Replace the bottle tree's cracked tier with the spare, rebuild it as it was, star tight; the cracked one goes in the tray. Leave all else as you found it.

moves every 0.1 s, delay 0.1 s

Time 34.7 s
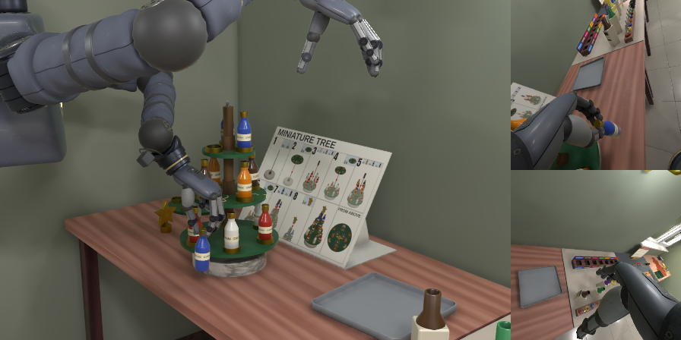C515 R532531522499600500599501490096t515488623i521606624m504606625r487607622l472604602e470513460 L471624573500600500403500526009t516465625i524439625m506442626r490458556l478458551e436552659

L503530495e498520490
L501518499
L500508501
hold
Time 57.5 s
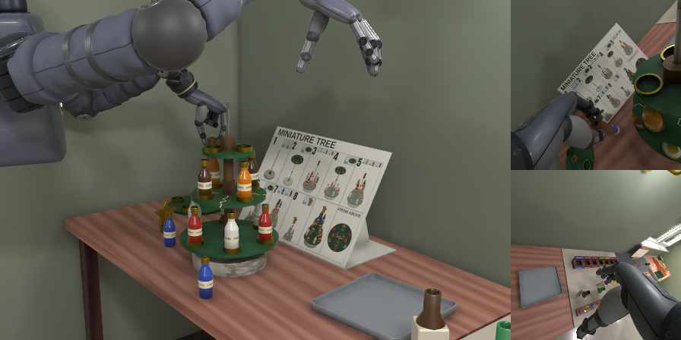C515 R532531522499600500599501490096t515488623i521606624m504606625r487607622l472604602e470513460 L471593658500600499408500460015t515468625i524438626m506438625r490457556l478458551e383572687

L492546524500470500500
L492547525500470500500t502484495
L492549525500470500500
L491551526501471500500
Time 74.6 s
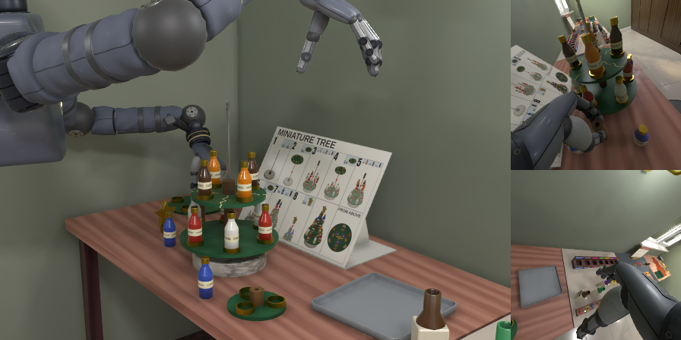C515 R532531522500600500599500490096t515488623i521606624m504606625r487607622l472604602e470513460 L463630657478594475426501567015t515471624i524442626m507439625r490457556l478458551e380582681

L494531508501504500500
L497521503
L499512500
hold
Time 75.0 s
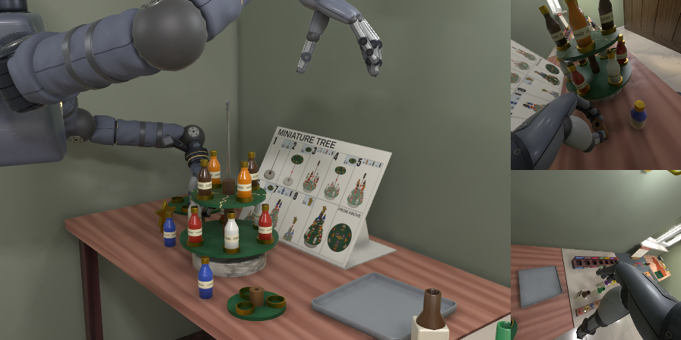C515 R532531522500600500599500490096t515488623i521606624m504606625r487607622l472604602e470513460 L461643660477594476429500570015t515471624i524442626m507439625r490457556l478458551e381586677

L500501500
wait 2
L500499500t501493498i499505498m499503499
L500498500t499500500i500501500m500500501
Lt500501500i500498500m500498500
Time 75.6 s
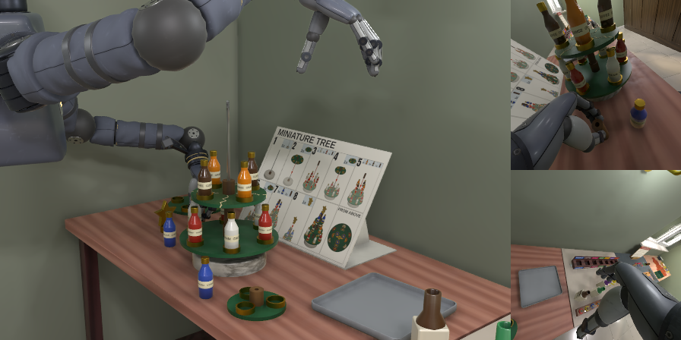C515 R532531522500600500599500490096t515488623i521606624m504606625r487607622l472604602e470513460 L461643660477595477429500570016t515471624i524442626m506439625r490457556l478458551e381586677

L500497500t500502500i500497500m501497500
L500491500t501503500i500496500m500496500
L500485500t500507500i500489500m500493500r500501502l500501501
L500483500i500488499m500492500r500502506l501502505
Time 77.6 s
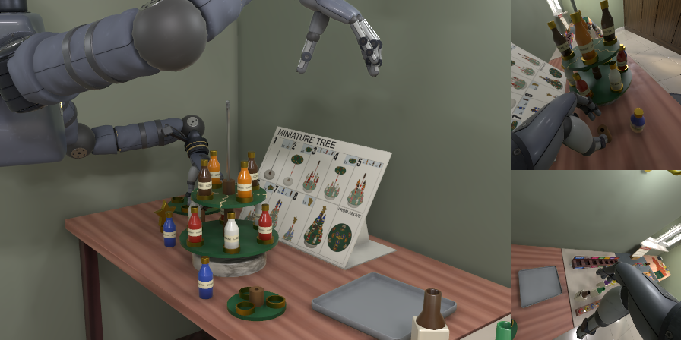C515 R532531522500600500599500490096t515488623i521606624m504606625r487607622l472604602e470513460 L461635660477594477429500570036t515479624i524427625m506428626r490460566l479461560e382594669

L496492495t500497500i499501500m500502500
L493481489501501499500t500492499i499504500m500504499r500500498l500500498
L489465479503502497500t500498500i500501500m500502500r500501500l500500499
L486452471504503496500t500501500i500501500m501500500r500500501l500500501
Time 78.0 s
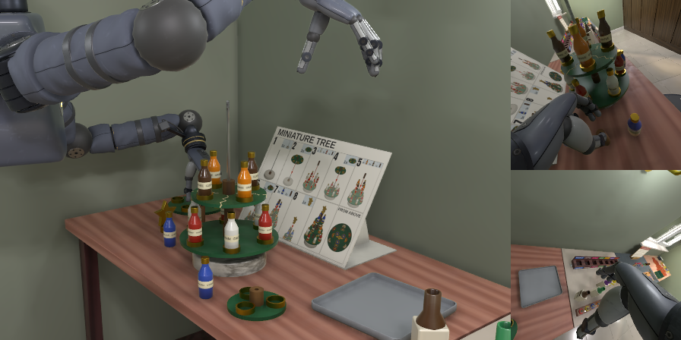C515 R532531522499600500599501490096t515488623i521606624m504606625r487607622l472604602e470513460 L459629657478595478429500571029t515474624i523430625m506431625r490460565l479461559e380594669

L486446465505504495500m500499500l500500501e492499502
L490444461505505494500m500499500
L494446456506505493500
L499449453506505493500
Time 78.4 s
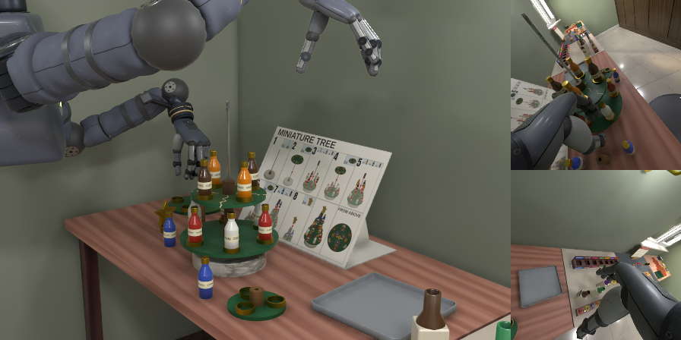C515 R532530522500600500599500490096t515488623i521606624m504606625r487607622l472604602e470513460 L454606642486598487434500575031t515476624i523430625m506430625r490460566l479461560e376593671

L506454449505505493500e536490503
L514460447505505494500e546487500
L524470449504504494500
L532480453503504495500
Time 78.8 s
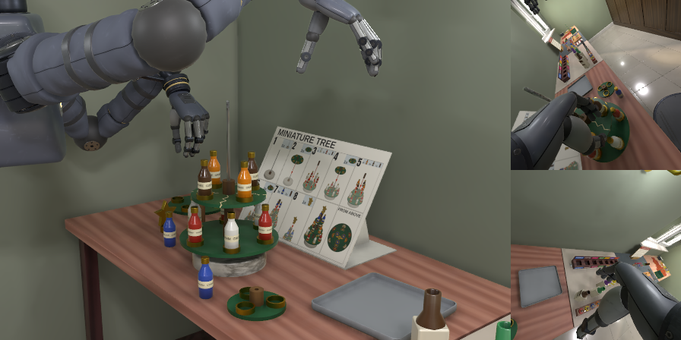C515 R532531522500600500599500490096t515488623i521606624m504606625r487607622l472604602e470513460 L457589623494600496439499579031t515476624i523430625m506430625r490460566l479461560e391590671

L530493468502503497500
L523502484501501498500
L512504495500500498500
hold
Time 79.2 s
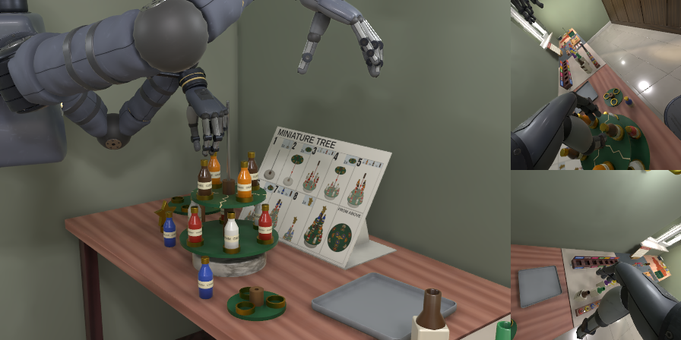C515 R533531522499600500599501490096t515488623i521606624m504606625r487607622l472604602e470513460 L470585609499600500442499581031t515476624i523430625m506430625r490460566l479461560e407587664

hold
hold
L500505500t500496500i500504500m500504500
L501511500i500505500m500505500
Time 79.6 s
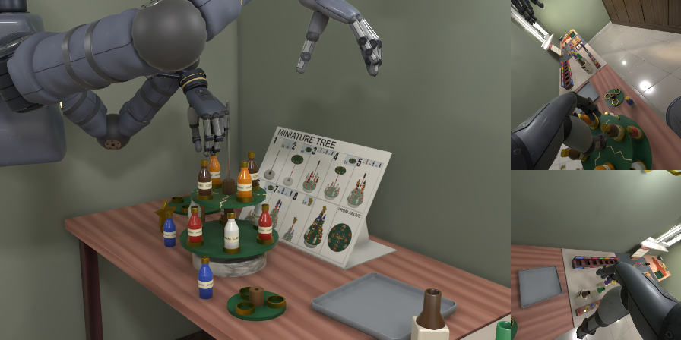C515 R532531522500600500599500490096t515488623i521606624m504606625r487607622l472604602e470513460 L470586609500600500442500581031t515476624i523430625m506430625r490460566l479461560e407587663

L500514500t500496500i500505500m500505500
L499514500t500496500i500505500m500505500
L499510500i500505500m500505500
L500506500t500496500i500505500m500505500
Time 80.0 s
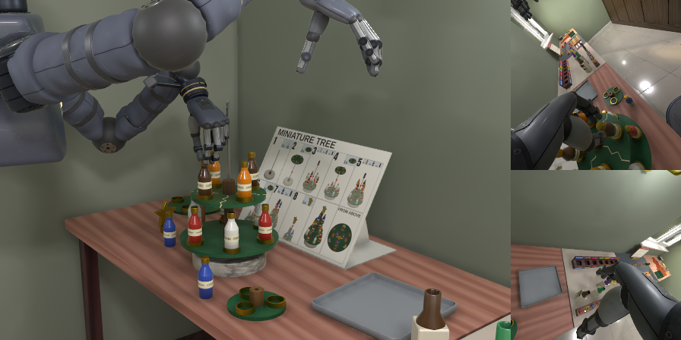C515 R532531522499600500599500490096t515488623i521606624m504606625r487607622l472604602e470513460 L470591609500600500442500581019t515471624i524437625m506437625r490460566l479461560e405589663

Lt500496500i500505500m500505500
Lt500496500i500505500m500505500
Lt500501500i500501500m500505500
Lt500499499i500502499m500501499
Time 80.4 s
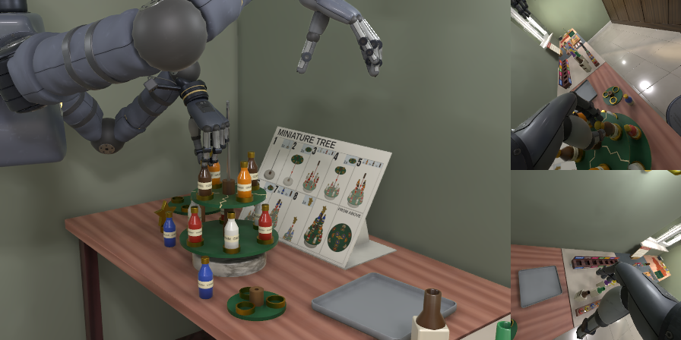C515 R532531522499600500599501490096t515488623i521606624m504606625r487607622l472604602e470513460 L470592609500600500442500581012t515469625i524441626m506442626r490460566l479461560e404590663

Lt501493498i499504498m500502498r500500499l500500499
Lt501488497i499505498m500503498r500500497l501500497
L500498500
L500490500r500500497l501499497
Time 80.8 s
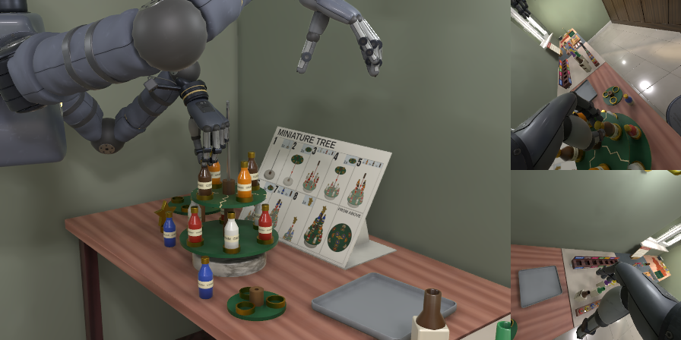C515 R532531522499600500599501490096t515488623i521606624m504606625r487607622l472604602e470513460 L470592609500600500442500581010t515468624i524442625m506443625r490460565l479461558e404590663

L497482502m500504498r500500497
L486480509500499500500i499506498r500500497l500500498
L474484520500497500500t501489497r500500497l500500498e483499514
L469495538500495500500t501488497i499507498m499505498l500500498
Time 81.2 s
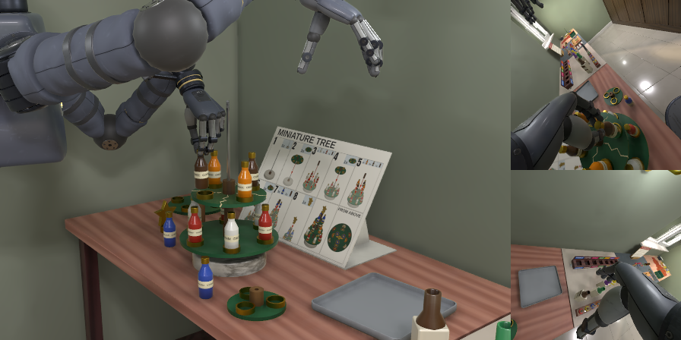C515 R533531522499600500599501490096t515488623i521606624m504606625r487607622l472604602e470513460 L467585611500600500441500581010t515468624i524442625m507443625r490460561l479460555e405588665

L471506554500494500500t501487496r500499497l500499498
L478513563500493501500l500499498
L485516565500493501500r500499498l500499498e448495519
L493519565500492500500r500499498e456495512
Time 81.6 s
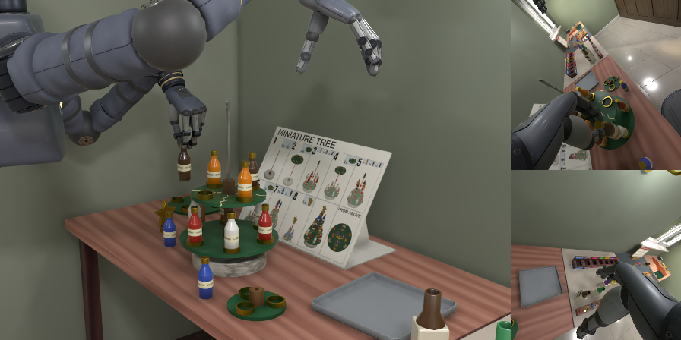C515 R532530522500600500599501490096t515488623i521606624m504606625r487607622l472604602e470513460 L456587631500600500434500576009t515467624i524442626m506443625r490459558l479459552e385587675

L498521564500491500500e465495509
L502523564500490501500e475495507
L505524564501490501500i498508497r499498499l500499500e485495504
L509525563501491500500
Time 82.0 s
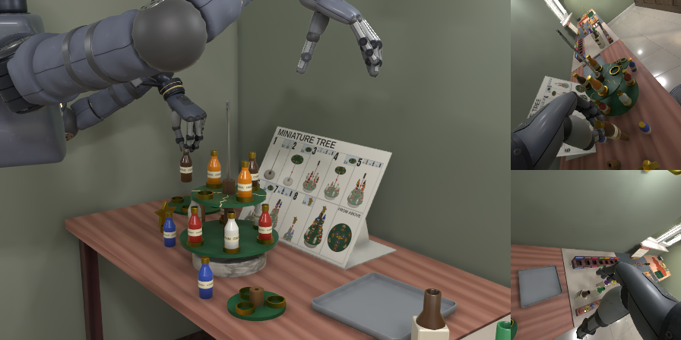C515 R532531522499600500599501490096t515488623i521606624m504606625r487607622l472604602e470514460 L455598662500600499424501565009t515466624i524442626m506443625r490458556l478459551e370585680

L513527562501491500500
L517529560501490500500
L520531557501491500500
L523533555501492500500
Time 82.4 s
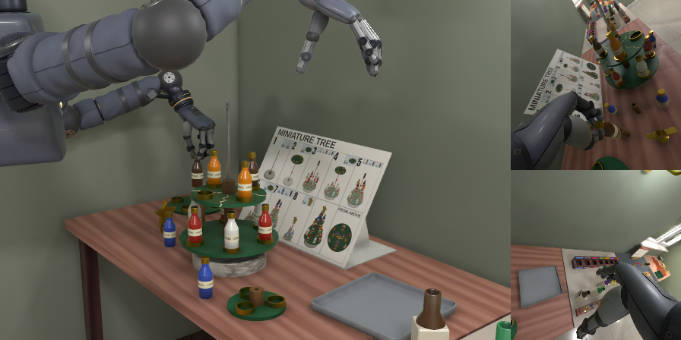C515 R532531522500600500599500490096t515488623i521606624m504606625r487607622l472604602e470513460 L461610689500600499416500554009t515466624i524442625m506443625r490457556l478458551e370583681

L524534553501492500500
L522533550501493499500
L518532547501494499500
L510524537
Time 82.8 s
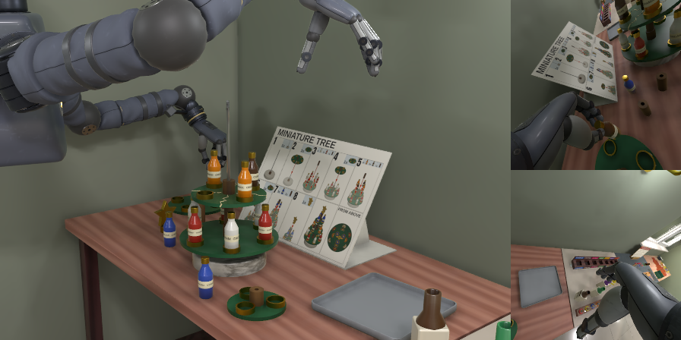C515 R532531522500600500599500490096t515488623i521606624m504606625r487607622l472604602e470513460 L470624712500600499410501544009t515466624i524442625m506443625r490457556l478458551e384581681

L503515525501498500500
L500506513t503488496
hold
hold
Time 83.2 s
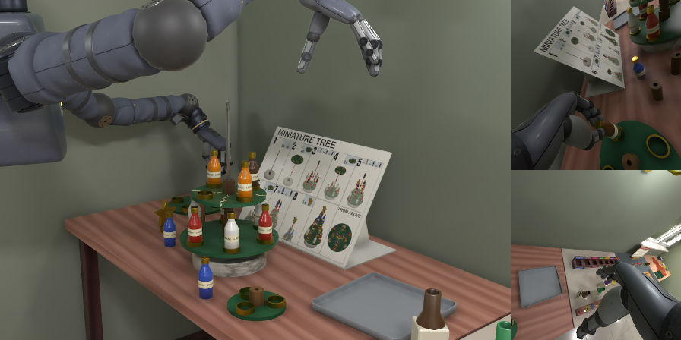C515 R532531522500600500599500490096t515488623i521606624m504606625r487607622l472604602e470513460 L471630721500600499409501542009t515467624i524442625m506443625r490457556l478458551e394576681

L501499499501500500500
hold
hold
L500500500
L501501500
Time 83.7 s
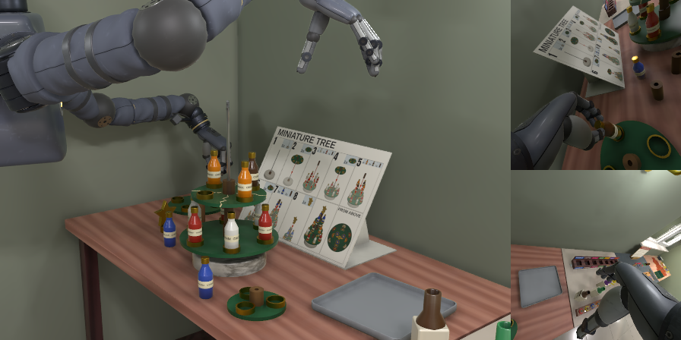C515 R532531522499600500599501490096t515488623i521606624m504606625r487607622l472604602e470513460 L471630721500600500409500542009t515467624i524442625m506443625r490457556l478458551e394576681

L502504500
L501506499
L500507499
L499506500
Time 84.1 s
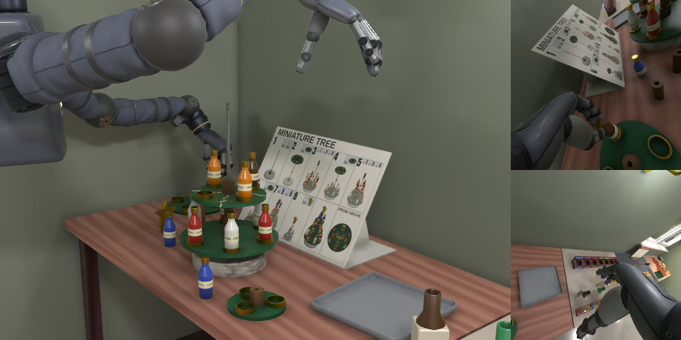C515 R532531522499600500599500490096t515488623i521606624m504606625r487607622l472604602e470513460 L472632721500600500409500542009t515467624i524442625m506443625r490457556l478458551e395576681

L500504501
L500502500
hold
hold
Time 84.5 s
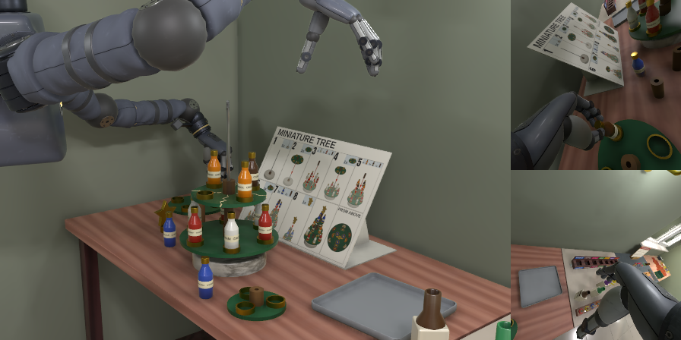C515 R532531522500600500599500490096t515488623i521606624m504606625r487607622l472604602e470513460 L472634721500600500409500542009t515467624i524442625m506443625r490457556l478458551e396576680

L500500500
hold
Lt501491498i498507498m500504499
Lt500496499i499503499m500501499
L500499500t500501500i500499500m500499500
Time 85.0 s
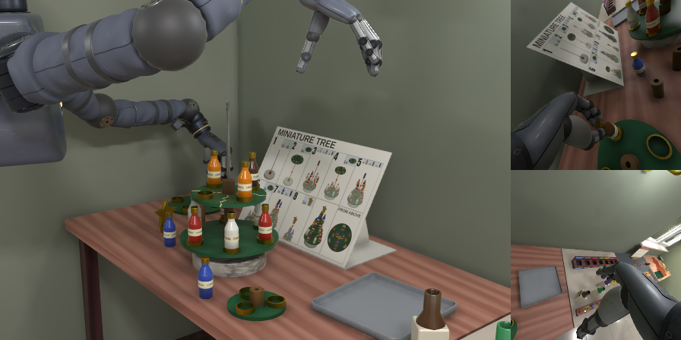C515 R532531522500600500599500490096t515488623i521606624m504606625r487607622l472604602e470513460 L472634721500600500409500542009t515467624i524442626m506444625r490457556l478458551e395576680

Lt500501500i500498500m500498500
L500498500t500503500i500497500m500497500
L500491500t500504500i500496500m500496500
L499482499t500509500i500490500m500489500r500501502l500500502
L499472488500498500500r500502506l501502505
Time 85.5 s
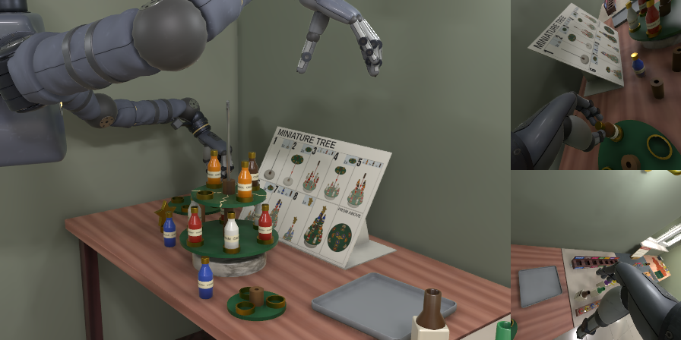C515 R532531522499600500599501490096t515488623i521606624m504606625r487607622l472604602e470513460 L472633721500600500409500542017t515471624i524438626m506440625r490457556l478458551e395576680

L500465473500496500500t500503500r500501504l501504505
L499462459500495500500r501503504l501502504
L499461451499493500500r500502504l500500503
L503463446499492500500m501499500l500500503
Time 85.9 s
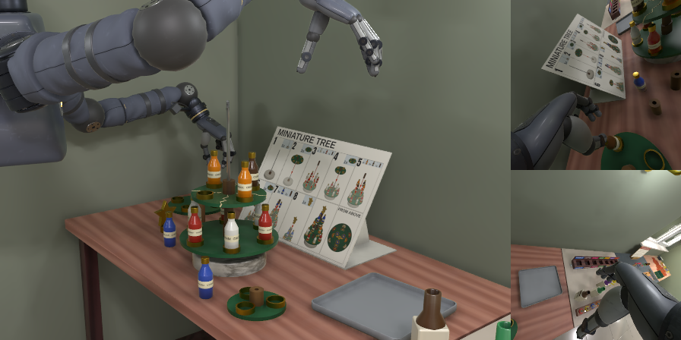C515 R532531522499600500599501490096t515488623i521606624m504606625r487607622l472604602e470513460 L471619711500600500407500537032t515477624i524430626m506430625r490459561l478461556e385580681

L508466444499491500500r500500502
L514469443499490500500r500500502
L519472443499490500500r500499501
L522474444500489500500r500499501
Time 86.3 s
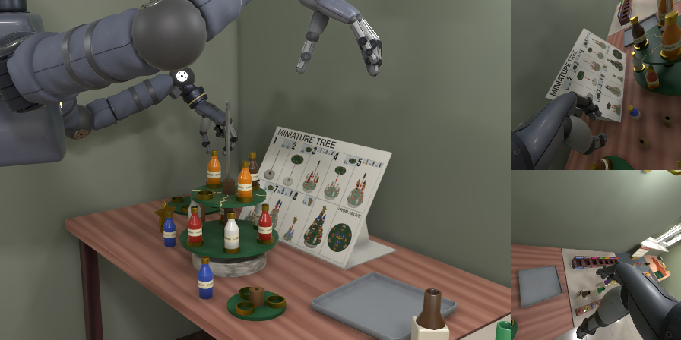C515 R532530522499600500599501490096t515488623i521606624m504606625r487607622l472604602e470513460 L474604688500600500403500524032t515476624i524429626m507430625r490461565l478461559e380584679

L525475445500489500500
L528476445499489500500e541505481
L530478445499488500500e546503476
L530479445500488500500
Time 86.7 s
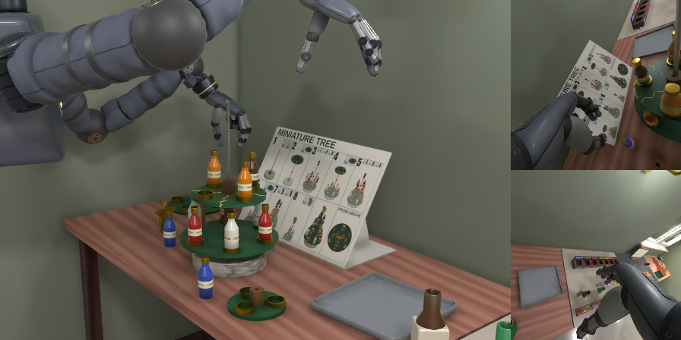C515 R532531522500600500599500490096t515488623i521606624m504606625r487607622l472604602e470513460 L485593664500600500400500508032t515476624i524429626m507430625r490460566l478461559e393586673

L529480445500489500500
L527481444500490500500
L524482442500490500500
L515484440500490500500e537489471
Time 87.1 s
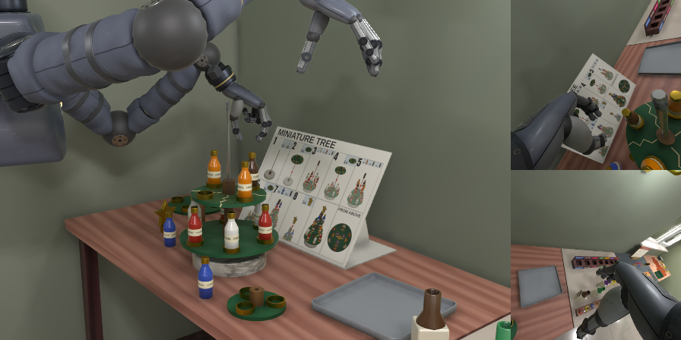C515 R532531522500600500599500490096t515488623i521606624m504606625r487607622l472604602e470513460 L497585640500600500400500491032t515476624i524429626m507430625r490460566l478461559e413584661

L506487439500491500500e530481484
L492495444500493499500e519480497
L479505453499494499500e509486503
L477514469499495500500e501497502
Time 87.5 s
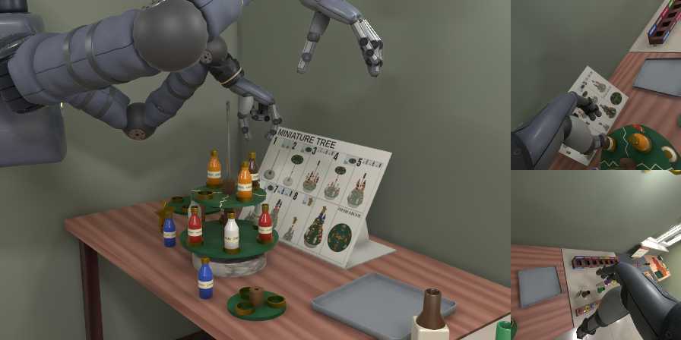C515 R533531522499600500599501490096t515488623i521606624m504606625r487607622l472604602e470513460 L501579617500600501402500479032t515476624i524429626m507429625r490460566l478461559e426577653

L485517484
L494513493499499501500
hold
hold
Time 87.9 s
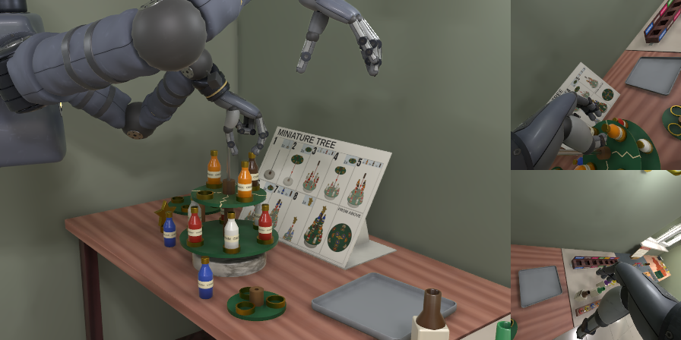C515 R532530522500600500599500490096t515488623i521606624m504606625r487607622l472604602e470513460 L493585605500600500404500474032t515476624i524429626m507430625r490460566l478461559e426578653

hold
L499505501t500498500i500504500m500502500
L499510501t500495500i500506500m500505500
L500513501i500506500
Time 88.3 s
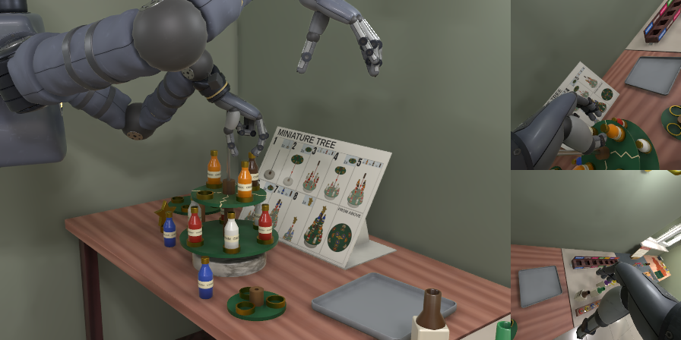C515 R532531522500600500599500490096t515488623i521606624m504606625r487607622l472604602e470513460 L493586605500600500404500473031t515476624i524430626m507430625r490460566l478461559e425578653

L500513501t500496500i500506500m500505500
L500510501t500496500i500506500m500505500
L500506500t500496500i500506500m500505500
Lt500496500i500507500m500505500
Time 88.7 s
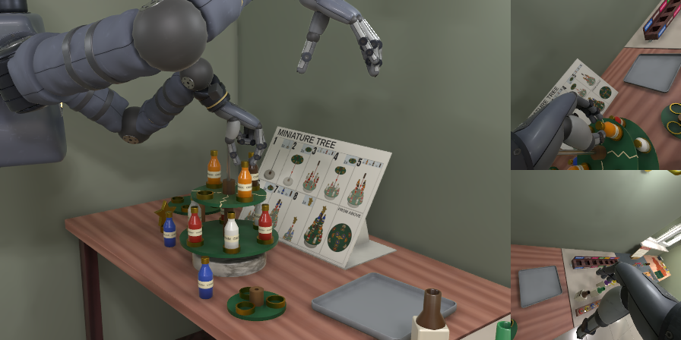C515 R532531522499600500599501490096t515488623i521606624m504606625r487607622l472604602e470513460 L493591605500600500404500474018t515470624i524439626m507437625r490460566l478461559e423581654

Lt500496500i499507499m500505500
Lt500501500i499501499m500505500
Lm500505500
Lt501495499i499504499m500501499
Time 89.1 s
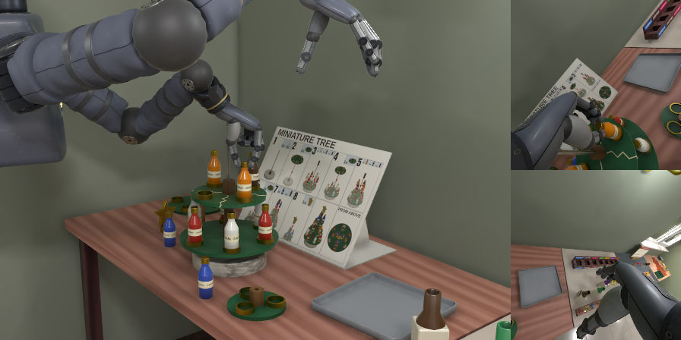C515 R532531522500600500599500490096t515488623i521606624m504606625r487607622l472604602e470513460 L493592605500600500404500473012t515469625i524443626m507442625r490460566l478461559e423581653

Lt501489498i499506499m499501499r500500499l501500499
Lt501487497i499507498m499502498r500500497l501499497
Lm499504498
Li499508497r500500497l501500497
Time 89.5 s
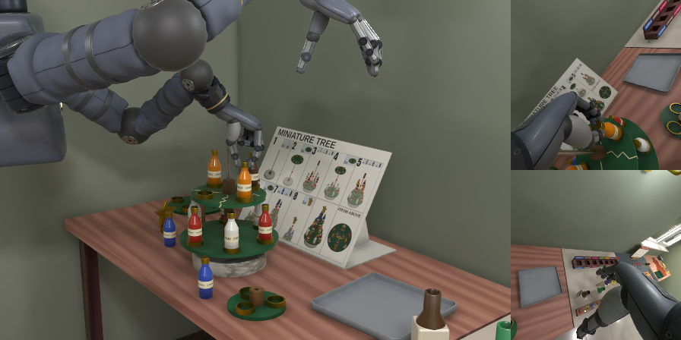C515 R532531522499600500599501490096t515488623i521606624m504606625r487607622l472604602e470513460 L493592605500600500404500473010t514468625i524443626m506443625r490460564l479461558e423581653

L500492501r500500497l500500498
L500482501i498507498l500500498
L506467505500497499500r500500497l500500498e516478502
L514455512500493499500e523462507
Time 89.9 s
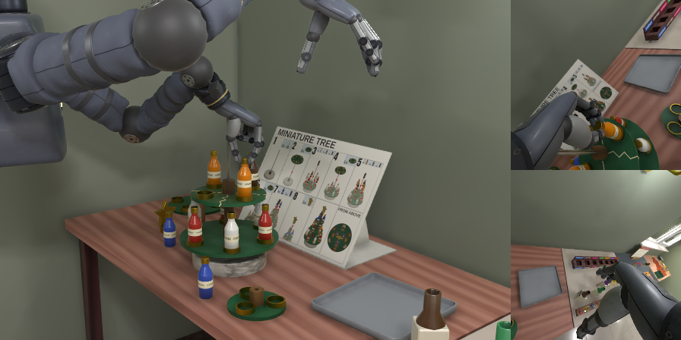C515 R532531522499600500599501490096t515488623i521606624m504606625r487607622l472604602e470513460 L493589605500600500404500473009t514468625i525443626m506444625r490460561l479460555e424580653

L522455526500490500500t502488497i498509497r500499497l500499498e520461509
L527463541500489501500t503487496l500499498
L526476553500487500500t503486495i498510496m500504498
L520486560500485500500r500499499l500499499
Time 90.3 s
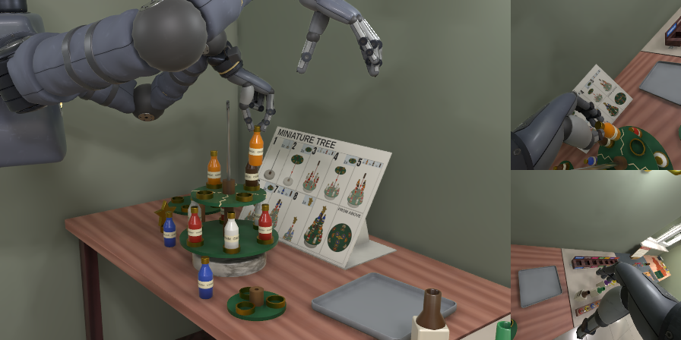C515 R532531522500600500599500490096t515488623i521606624m504606625r487607622l472604602e470513460 L502571616500600500408500461009t514467625i524443626m506444625r490459558l478459552e432565657

L511495564500484499500t503486496
L504501565501484499500r499499499l500499499
L497507565501483500500
L492510564500481500500e480500522
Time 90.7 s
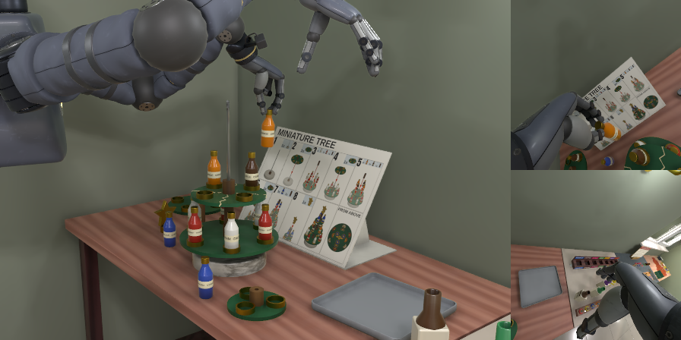C515 R532531522500600500599500490096t515488623i521606624m504606625r487607622l472604602e470513460 L508568642500600500419500441008t514467624i525443626m506444625r490458557l478458551e428561664

L488514562500481500500
L484516561501481500500
L479519559501480500500
L476520558500480499500
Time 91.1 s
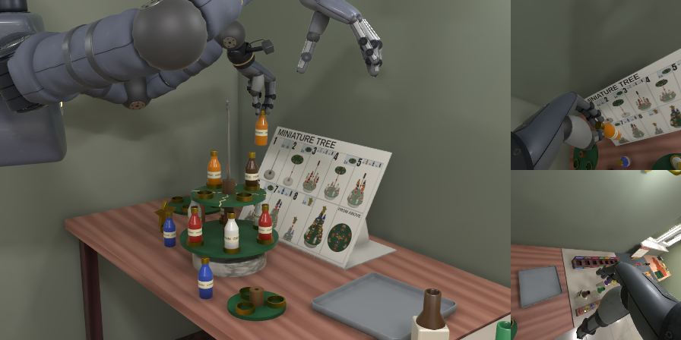C515 R532531522499600500599501490096t515488623i521606624m504606625r487607622l472604602e470513460 L504573666500600499436499423008t514467624i525443626m506444625r490458556l478458551e420562673

L474522556500480500500
L473523554500480500500e475505515
L471526551501481500500e474505514
L469528550501481500500
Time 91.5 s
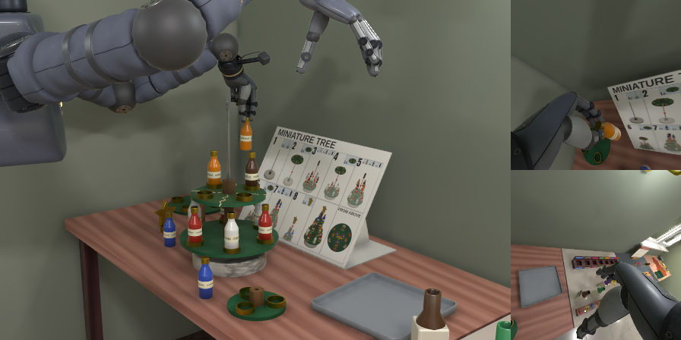C515 R532531522499600500599501490096t515488623i521606624m504606625r487607622l472604602e470513460 L492583694500600499465499406008t514467624i525443626m506444625r490458556l478458551e409566680

L467529548500481500500
L466531546500482500500
L466533544500483500500
L466535543500484500500
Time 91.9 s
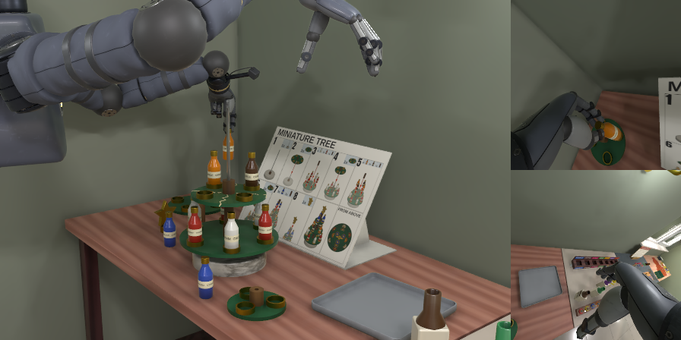C515 R532531522499600500599501490096t515488623i521606624m504606625r487607622l472604602e470513460 L479596715501600500492500400008t514467624i525443626m506444625r490458556l478458551e398569684

L466538540500485500500
L467541537501486500500
L473543533501488500500
L481543528500490500500
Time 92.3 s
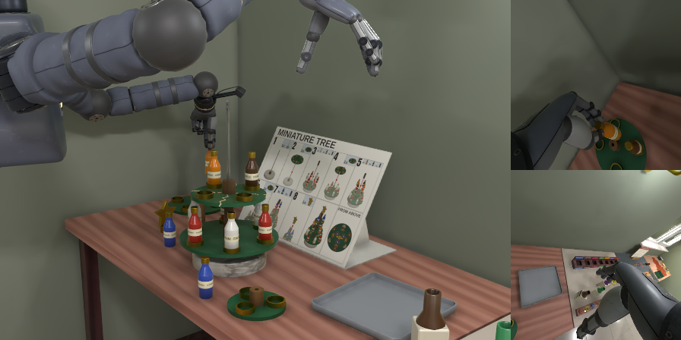C515 R532531522499600500599501490096t515488623i521606624m504606625r487607622l472604602e470513460 L464613733501600500515499401008t514467624i525443626m506444625r490458556l478458551e390573685

L494535520500493500500
L504525513501495500500
L508513505
L504504501t504486496i497511496r500499499
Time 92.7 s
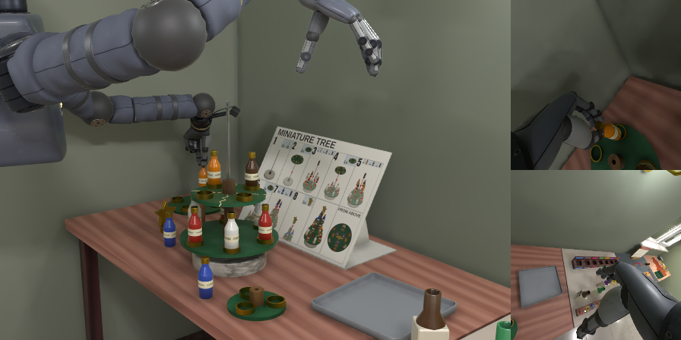C515 R532530522500600500599500490096t515488623i521606624m504606625r487607622l472604602e470513460 L460628742501600499526499403008t514467624i525443626m506444625r490458556l478458551e394575682

hold
hold
L499500501
L499502502
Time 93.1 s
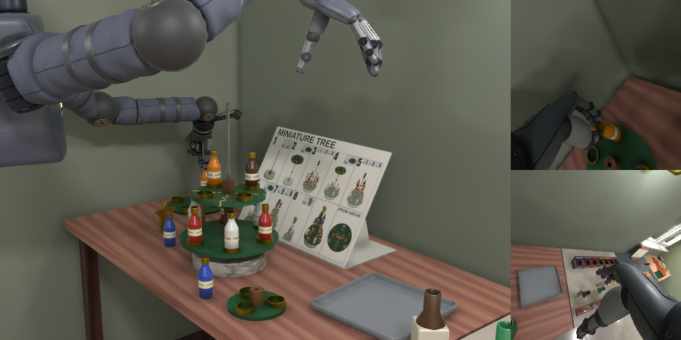C515 R532531522500600500599500490096t515488623i521606624m504606625r487607622l472604602e470513460 L461630743501600500527500404009t514467624i524443626m506444625r490457556l478458551e395575681

L499505502
L500507500
L500507500
L500506500
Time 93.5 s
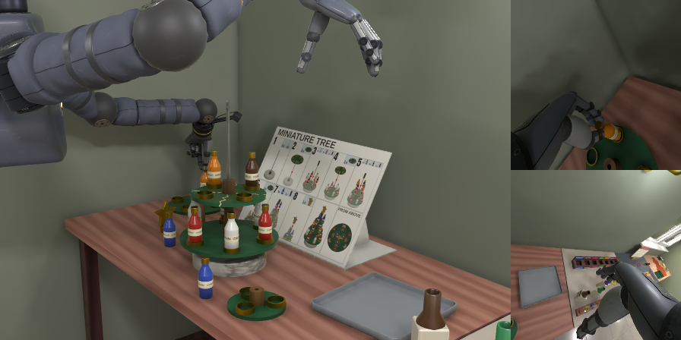C515 R532531522499600500599501490096t515488623i521606624m504606625r487607622l472604602e470513460 L461632743501600500527500404009t514467624i524443626m506444625r490457555l478458551e395575681

L500504500
L500503499
hold
Lm501503499
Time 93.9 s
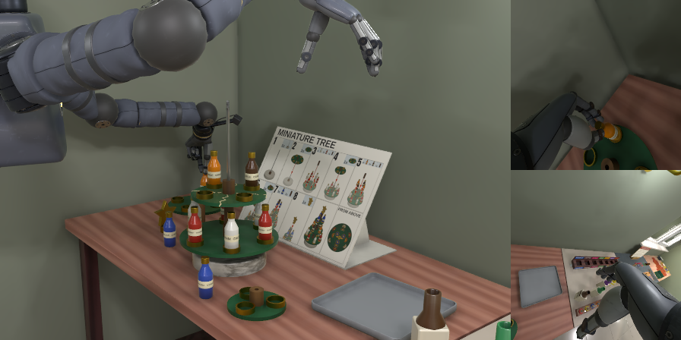C515 R532531522500600500599500490096t515488623i521606624m504606625r487607622l472604602e470513460 L461634744501600500527500404009t514467624i524443626m506444625r490457555l478458551e396576680

hold
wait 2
L500500500t503489497i498509497m500502499
L500499500t501496499i499503499m500501500
Lt500501500i500499500m500499500
